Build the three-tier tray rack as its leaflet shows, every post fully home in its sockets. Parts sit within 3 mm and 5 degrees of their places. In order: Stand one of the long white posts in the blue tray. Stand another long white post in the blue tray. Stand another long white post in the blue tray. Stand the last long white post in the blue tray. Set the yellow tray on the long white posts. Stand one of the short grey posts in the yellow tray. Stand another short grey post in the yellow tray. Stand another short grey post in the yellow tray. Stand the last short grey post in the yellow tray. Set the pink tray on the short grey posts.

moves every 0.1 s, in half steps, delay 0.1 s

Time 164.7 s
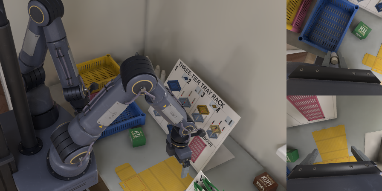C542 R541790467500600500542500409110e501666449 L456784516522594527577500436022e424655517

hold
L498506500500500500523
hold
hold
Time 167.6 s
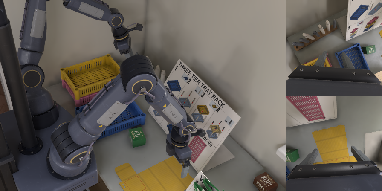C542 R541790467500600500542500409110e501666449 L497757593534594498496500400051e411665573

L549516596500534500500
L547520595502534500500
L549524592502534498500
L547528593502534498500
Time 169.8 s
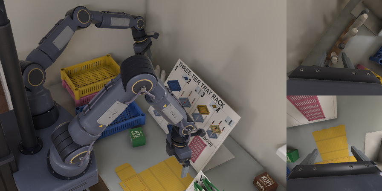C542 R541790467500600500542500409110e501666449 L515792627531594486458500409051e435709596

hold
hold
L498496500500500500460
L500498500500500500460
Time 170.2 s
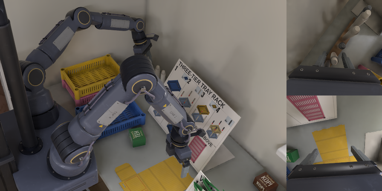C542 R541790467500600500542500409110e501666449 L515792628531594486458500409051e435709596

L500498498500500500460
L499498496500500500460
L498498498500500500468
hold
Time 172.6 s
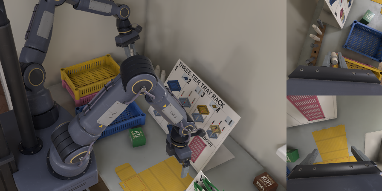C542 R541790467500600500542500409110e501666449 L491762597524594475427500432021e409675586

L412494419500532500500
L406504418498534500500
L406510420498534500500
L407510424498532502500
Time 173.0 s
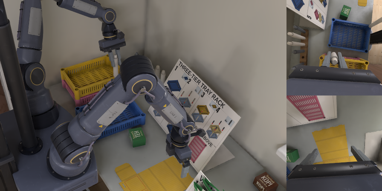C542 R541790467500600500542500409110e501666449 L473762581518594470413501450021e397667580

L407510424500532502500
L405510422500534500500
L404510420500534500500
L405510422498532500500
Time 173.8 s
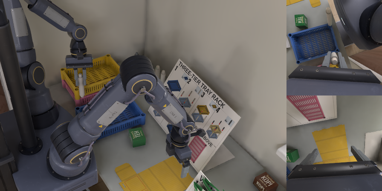C542 R541790467500600500542500409110e501666449 L435767549504594466400500490021e380656559

L477530481500504500500
L494522497
L498508498
hold
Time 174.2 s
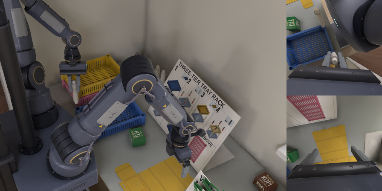C542 R541790467500600500542500409110e501666449 L433771548503594466400500491021e381657561

hold
L500520502
L503540506
L503548504e525532563
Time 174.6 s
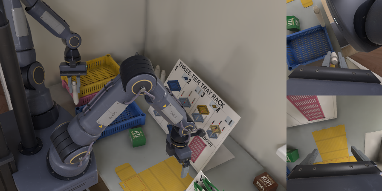C542 R541790467500600500542500409110e501666449 L434775549503594466400500491021e383659566

L500540502
L498538498
L500532498
L500522498
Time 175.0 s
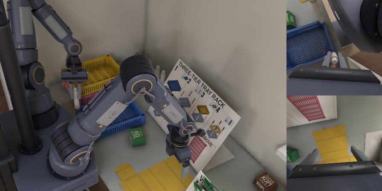C542 R541790467500600500542500409110e501666449 L434784549503594466400500491021e388664576

hold
L498506500
hold
L498506500500500500523
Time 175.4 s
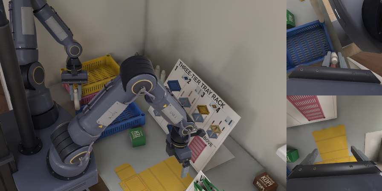C542 R541790467500600500542500409110e501666449 L434784549503594466400500491021e388664576

hold
hold
hold
hold
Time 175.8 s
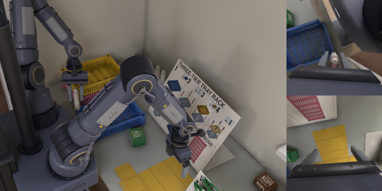C542 R541790467500600500542500409110e501666449 L434785549503594466400500491044e389665577

hold
hold
hold
L498468500
L500438500
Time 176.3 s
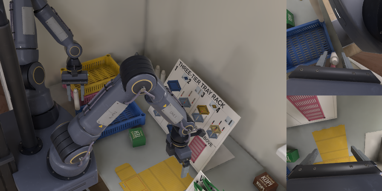C542 R541790467500600500542500409110e501666449 L434783549503594466400500491044e387664575

L506410503500498500500
L517402508500494500500
L541410521500484500500
L567428533498476500503
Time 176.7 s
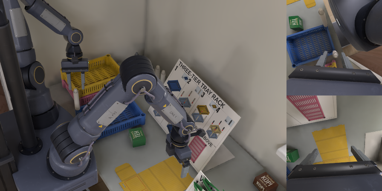C542 R541790467500600500542500409110e501666449 L438764551505594467401500486044e379656558

L587448545498470500500
L598462549500468498500
L600474551500468498500
L602480551500470500504
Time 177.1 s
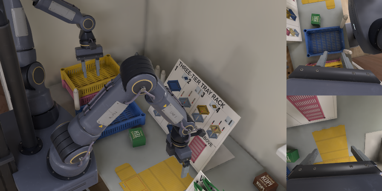C542 R541790467500600500542500409110e501666449 L457756561512594468406500465047e385659567

L601486549500470500500
L601492549500468500500
L602496551502468498500
L599500549502470498500
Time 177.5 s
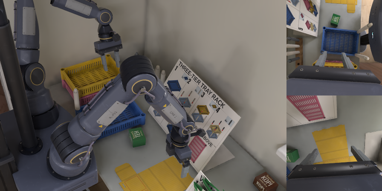C542 R541790467500600500542500409110e501666449 L478754571518594471416499445048e397665577

L601502549502470498500
L603506549500468498500
L601510549500468500500
L599514549502470500500
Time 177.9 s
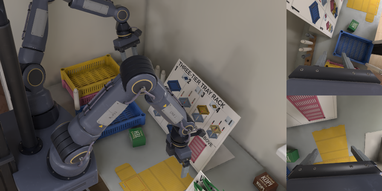C542 R541790467500600500542500409110e501666449 L500755582524594475430499428048e413673583

L599520549502470498500
L599524549502470498500
L598528549502468498500
L595534548502470500500
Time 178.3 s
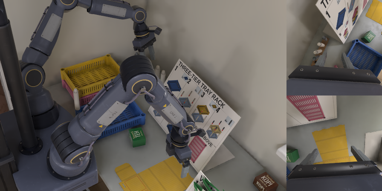C542 R541790467500600500542500409110e501666449 L521760592529594481447499415048e430684584

L582538541502476498500
L567542533502484498500
L539546523
L513542508
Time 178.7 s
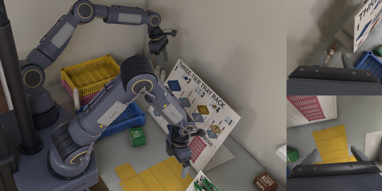C542 R541790467500600500542500409110e501666449 L535769599530594485458499409048e444696583

L498528502
hold
hold
hold
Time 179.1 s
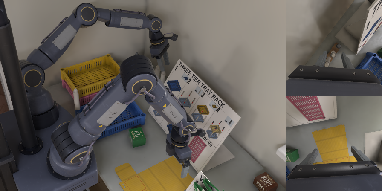C542 R541790467500600500542500409110e501666449 L535773599531594486458500409048e444698584

L500522502
L503548504
L500570502
L500570502
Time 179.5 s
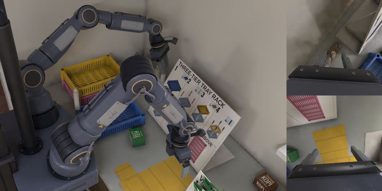C542 R541790467500600500542500409110e501666449 L535781600531594486458500409048e446702585

L498564500
L498552498
L498530498
hold
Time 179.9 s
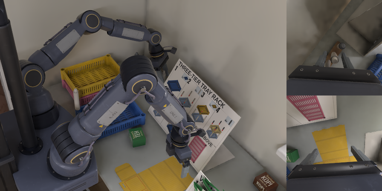C542 R541790467500600500542500409110e501666449 L535792600531594486458500409048e448708586

hold
L498498498500500500460
L498498498500500500460
L498498498500500500460
hold
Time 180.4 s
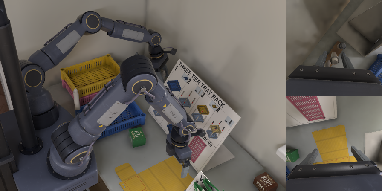C542 R541790467500600500542500409110e501666449 L535792600531594486458500409037e448708586

L498498500500500500463
hold
hold
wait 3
L498474498
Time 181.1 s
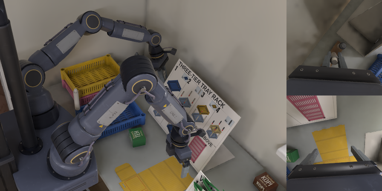C542 R541790467500600500542500409110e501666449 L535792600531594486458500409021e448708586

L495446493
L480426468500496500500
L462424441500492500500e456416490
L453422424500488500500
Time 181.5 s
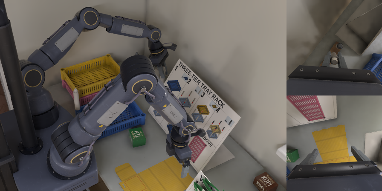C542 R541790467500600500542500409110e501666449 L533782596531594486460500408021e442695584

L454424417500488500500
L456430413498486500500
L460438411498486500500
L461448404500488502500
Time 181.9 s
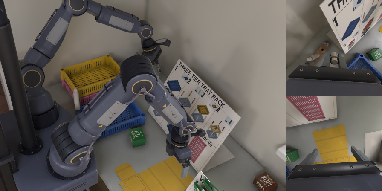C542 R541790467500600500542500409110e501666449 L524767579533594489469500405021e432677576

L460460398500488502500
L462482396500488500500
L461502394498488500500
L463524402498488500500
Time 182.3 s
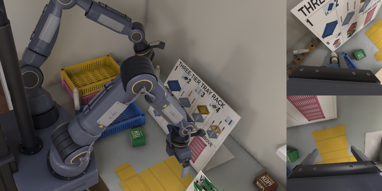C542 R541790467500600500542500409110e501666449 L516761558534594493477500403021e428667565

L467540420500490500500
L477546453
L489542479
L495524497
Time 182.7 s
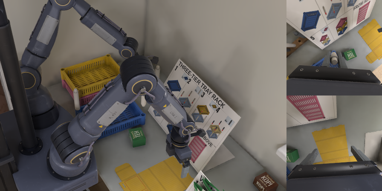C542 R541790467500600500542500409110e501666449 L511769544534594494483500401021e431665559

hold
L498498500
hold
L498504500
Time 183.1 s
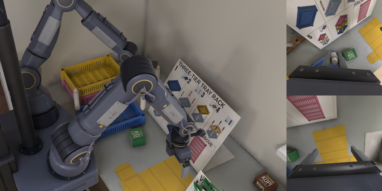C542 R541790467500600500542500409110e501666449 L511771543534594494483500401021e432665559

L498522502
L501540504
L501546504
L500542502
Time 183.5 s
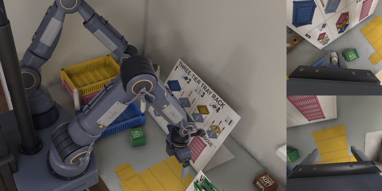C542 R541790467500600500542500409110e501666449 L512778544534594494483500401021e436668559

L498536500
L498532500
L498522500
hold
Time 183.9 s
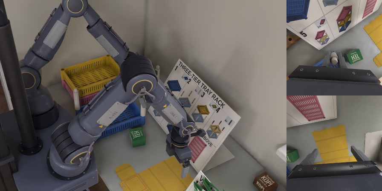C542 R541790467500600500542500409110e501666449 L512784544534594494483500401021e440670559

hold
hold
L496508501500500500523
hold
hold
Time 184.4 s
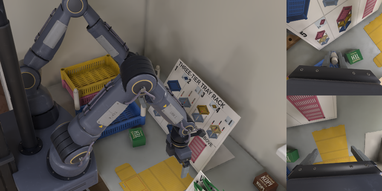C542 R541790467500600500542500409110e501666449 L511784544534594494483500401029e440670559

hold
hold
hold
hold
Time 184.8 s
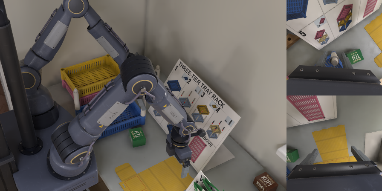C542 R541790467500600500542500409110e501666449 L511785544534594494483500401044e441671559

hold
L498468500
L498436500
L501408508
L505400520500500500503
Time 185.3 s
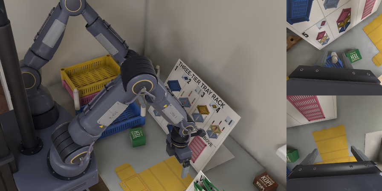C542 R541790467500600500542500409110e501666449 L511777544534594494483500401044e434667559

L511412549
L518434576
L523468596
L526490605
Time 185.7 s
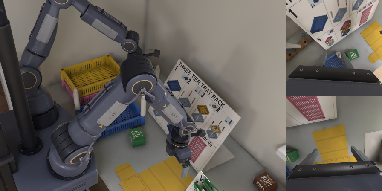C542 R541790467500600500542500409110e501666449 L515760556534594494483500401047e427666566

L527506607
L527510607
L527514609
L527514607500500500503
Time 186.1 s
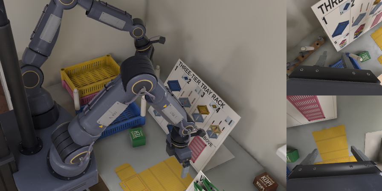C542 R541790467500600500542500409110e501666449 L520762578534594494483500402047e430674575

L527516609
L524518606
L523520596
L521524584
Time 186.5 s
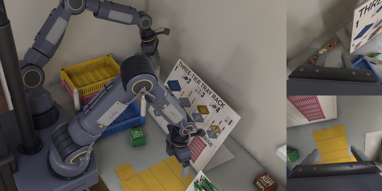C542 R541790467500600500542500409110e501666449 L527766603533594494483499402050e436687583

L513532549
L503538520
L498526500
hold
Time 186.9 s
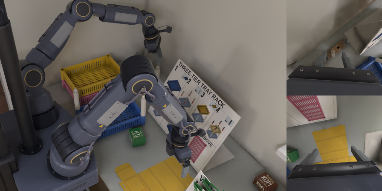C542 R541790467500600500542500409110e501666449 L528772609533594494483499402050e439693585

hold
hold
L502524500
L504548501
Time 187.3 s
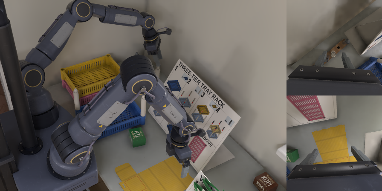C542 R541790467500600500542500409110e501666449 L528773609534594494483500402050e439694585

L502570502
L498570500
L496566499
L498550498
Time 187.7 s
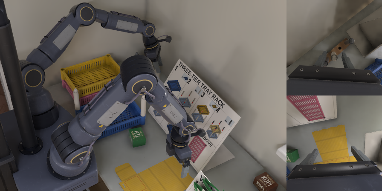C542 R541790467500600500542500409110e501666449 L529787609533594494483500402050e442701587

L498528498
L498510498
hold
L498498500500498500460
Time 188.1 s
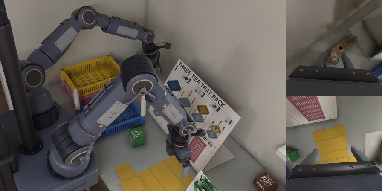C542 R541790467500600500542500409110e501666449 L529792609533594494483500402050e443703588

L498498500500500500460
L500498500500500500460
hold
L498498498500500500462
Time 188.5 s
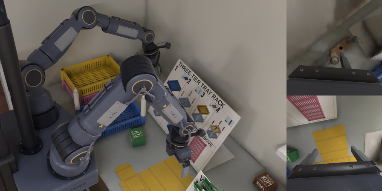C542 R541790467500600500542500409110e501666449 L529792609533594494483500401022e443703588

hold
hold
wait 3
L498474500
L495446497
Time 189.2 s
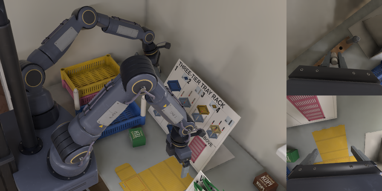C542 R541790467500600500542500409110e501666449 L529792609533594494483500401021e443702588

L477420483
L457410465
L440412456
L431420449
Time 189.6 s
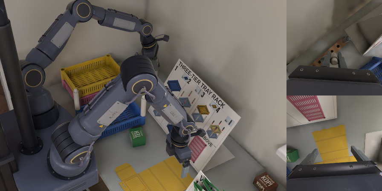C542 R541790467500600500542500409110e501666449 L523776605534594494483500401021e434687585

L422430442
L415446439e420430477
L411466435
L408488434
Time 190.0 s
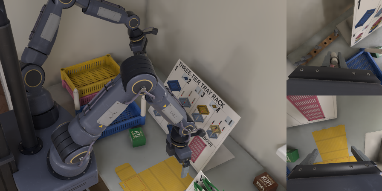C542 R541790467500600500542500409110e501666449 L507763594534594495483500401021e417671579

L414512435
L426530445
L451542466
L478540487500500500500
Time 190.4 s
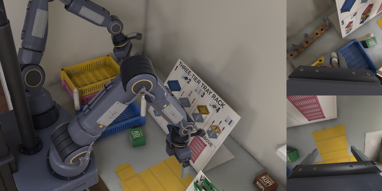C542 R541790467500600500542500409110e501666449 L491767581534594494483500401021e409665575

L495526497
hold
hold
hold
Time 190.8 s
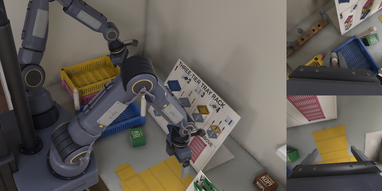C542 R541790467500600500542500409110e501666449 L490771581534594494483500401021e410666576

L500520502
L503542504
L503548504
L500540500
